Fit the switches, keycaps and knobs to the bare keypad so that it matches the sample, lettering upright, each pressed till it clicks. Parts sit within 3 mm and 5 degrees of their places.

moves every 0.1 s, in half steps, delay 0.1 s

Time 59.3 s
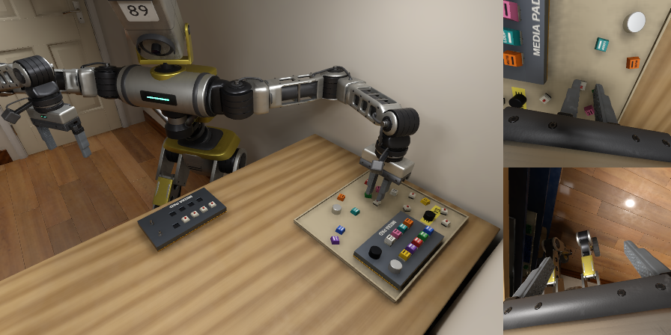C537 R377612415500600500405500532110e318576452 L585635395499600500439499579022e564584463

L503508497
L499504498
L499502498
hold
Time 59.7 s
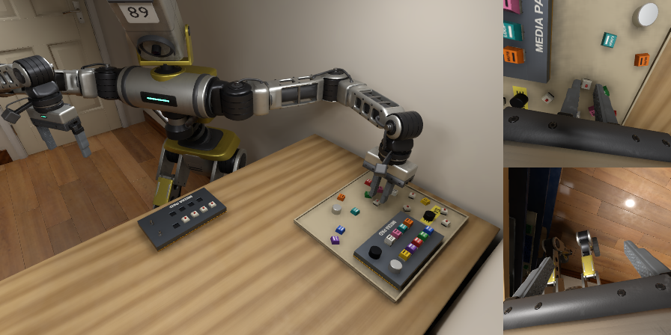C537 R377612415500600500405500532110e318576452 L586636394500600500439500579022e564584463

hold
L500506500
L500510500
L500516500
L500520500500502500493
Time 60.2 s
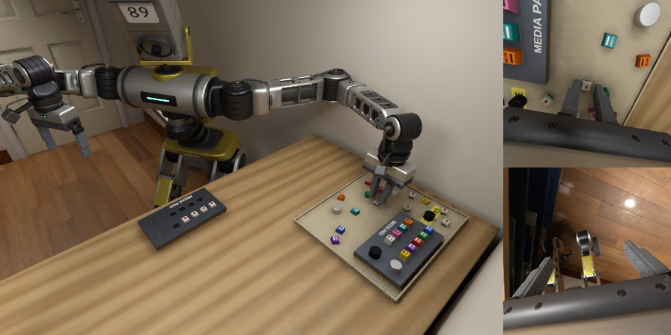C537 R377612415500600500405500532110e318576452 L586638394500600500439500579022e564584463

L502514499
L500508500
hold
L500504500500498500485
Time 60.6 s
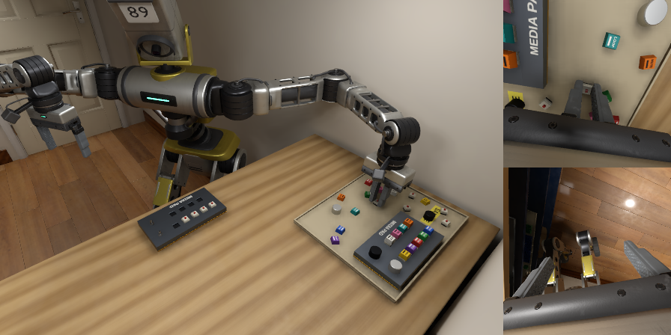C537 R377612415500600500405500532110e318576452 L586640394500600500440500580016e564584463

hold
hold
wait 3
L499498498
L496482498
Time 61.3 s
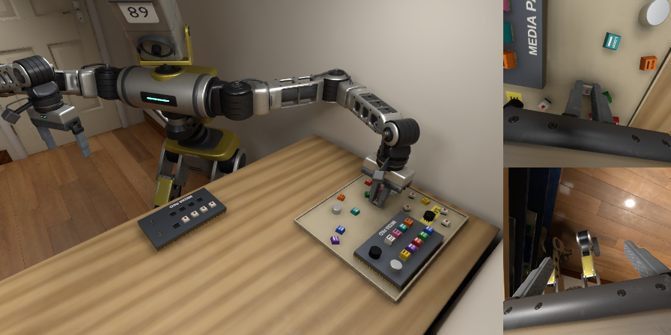C537 R377612415500600500405500532110e318576452 L586640394500600500439500579015e564584463

L487464497
L459462495
L429470489e500500503
L399484484e500502500
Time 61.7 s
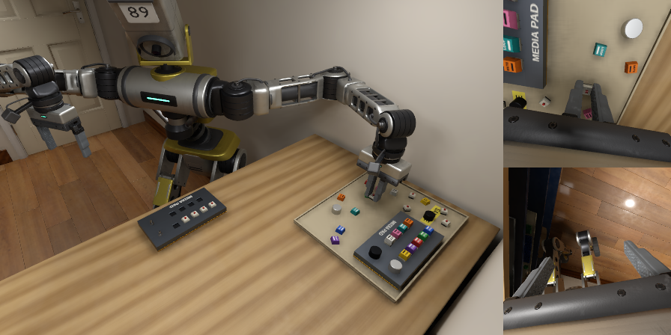C537 R377612415500600500405500532110e318576452 L574632392501600500439501579015e564583463

L380496480498498501500e502502490
L371500479e505504475
L371500479e508500462
L371502479501498502500e511502447
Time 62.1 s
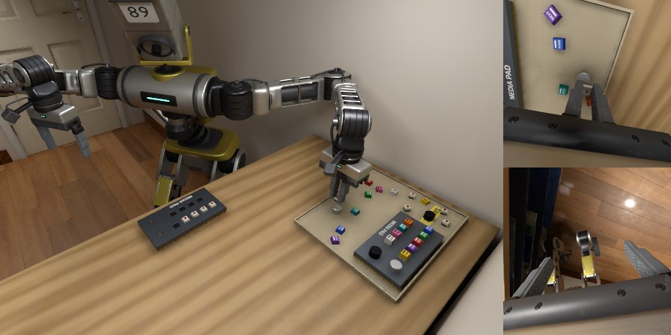C537 R377612415500600500405500532110e318576452 L550632388501600500439501579015e565583459

L370500477e510502427
L370500477500498503500e507506414
L370500480e499512395
L370500480500498500500
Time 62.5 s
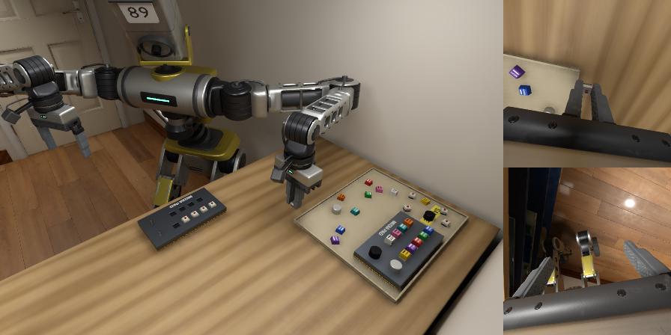C537 R377612415500600500405500532110e318576452 L521632383500600500437500578015e566585439

L371500479500498500500
L371502479
L371500479500498503500
L371500479
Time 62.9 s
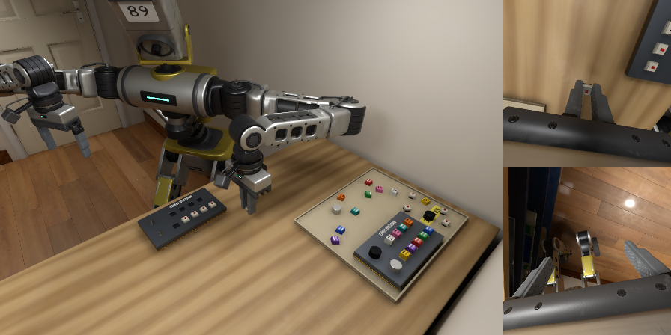C537 R377612415500600500405500532110e318576452 L492632379501600500436500577015e557587408

L371500479
L373500477500498500500
L377500479500496500500
L399500484
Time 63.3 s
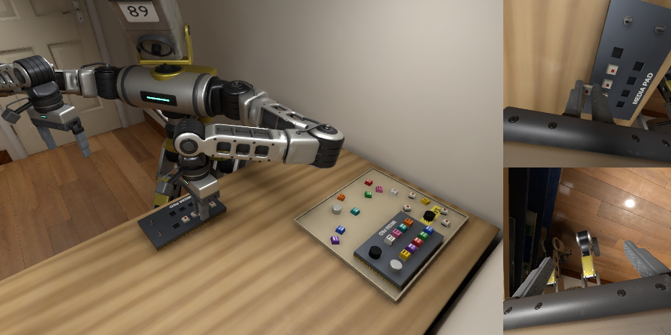C537 R377612415500600500405500532110e318576452 L464632374501600500435500576015e534591383

L426502488
L460504492e466496481
L486506496
L499506498
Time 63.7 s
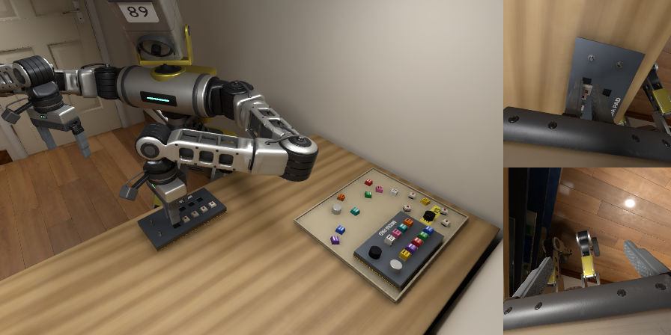C537 R377612415500600500405500532110e318576452 L454633372501600500435500576015e524591377

hold
hold
hold
L501508502
L501516502
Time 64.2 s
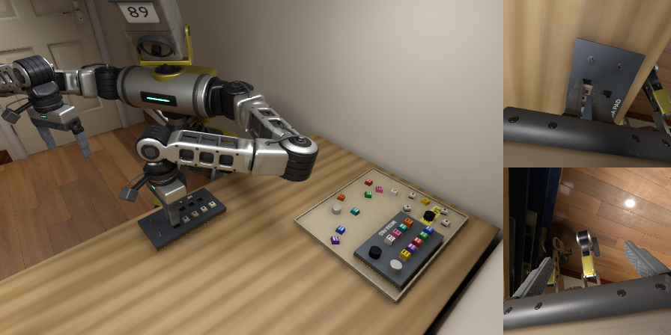C537 R377612415500600500405500532110e318576452 L454635372500600500435500576015e524591377

L500518500
L500518500
L500514500
L500510500
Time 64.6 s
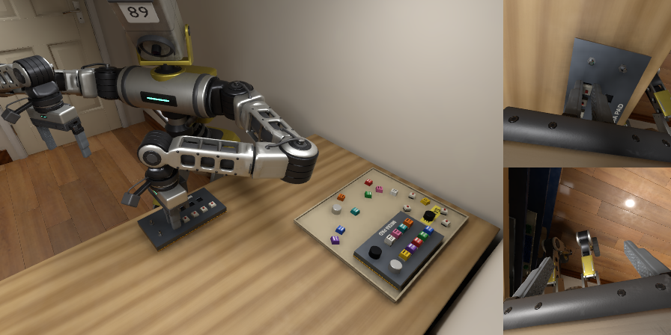C537 R377612415500600500405500532110e318576452 L454638372501600500435500576015e525593378

L500512500
L500514500
L500518500
L500520500501500502500
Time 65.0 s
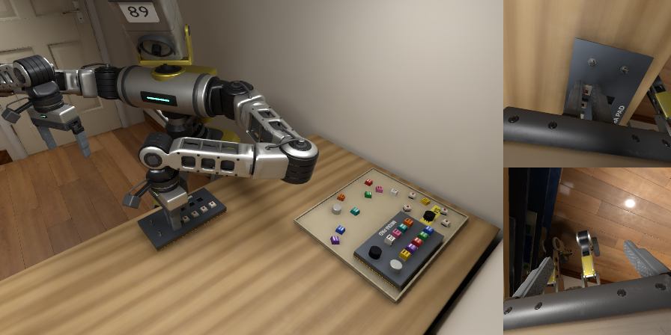C537 R377612416500600500405500532110e318576452 L454639372500600500435501576015e525593378

L500520500
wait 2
L500510500
L500504500500500500510
L498500501500500500507
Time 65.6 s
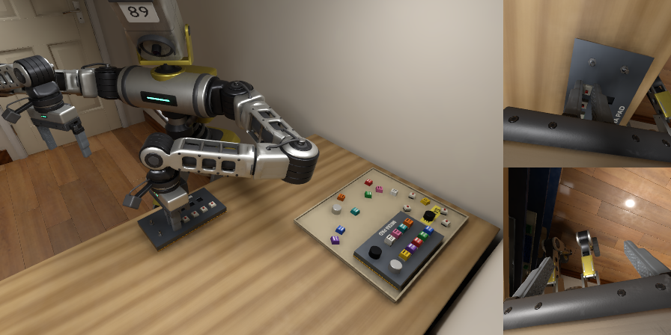C537 R377612415500600500405500532110e318576452 L454639372500600500435500576024e525593378

hold
hold
L502496499
L507484499
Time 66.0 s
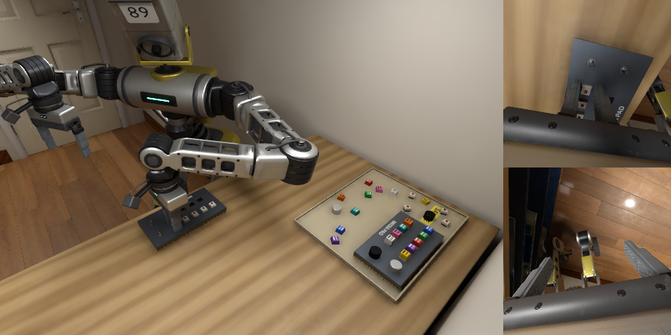C537 R377612415500600500405500532110e318576452 L454639372500600500435500576022e525593378

L517472502500502500500
L549476506500506500500
L583488510500512500500
L608496512500516500500
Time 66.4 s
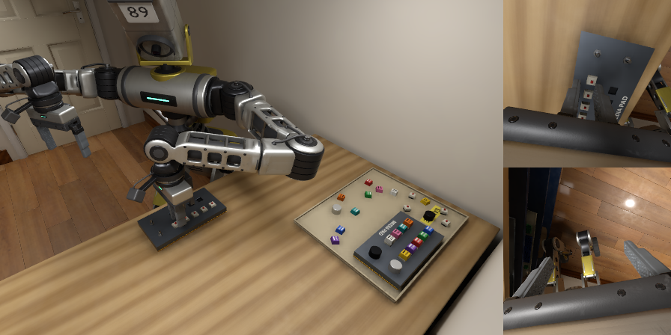C537 R377612415500600500405500532110e318576452 L464634374500600500439500579022e535591384

L622500514500518500500
L628500514502518499500
L628500514502518499500
L628500514500518500500
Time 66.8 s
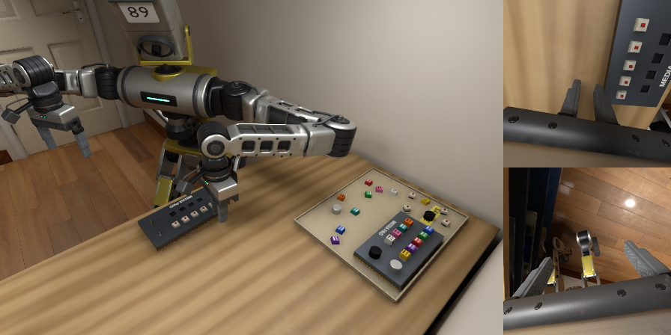C537 R377612415500600500405500532110e318576452 L489634376500600500449500586022e557588408

L629500513500518500500
L629500513500518497500e539482626
L629500513500518497500e523488616
L629500513500518500500e510488603
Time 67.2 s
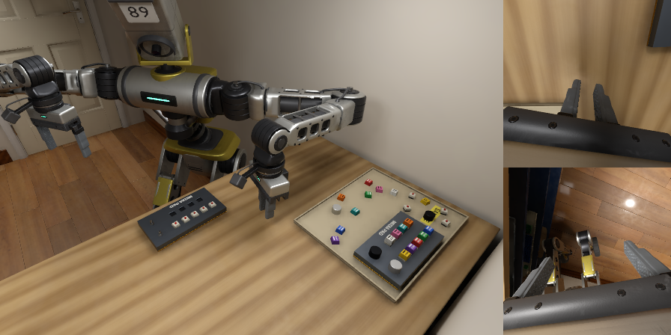C537 R377612415500600500405500532110e318576452 L521634380500600500462500593022e566584437

L631500514500518500500e502492591
L629502516500518497500e497494572
L628500514500520497500e496496558
L629500513500520500500e495498538
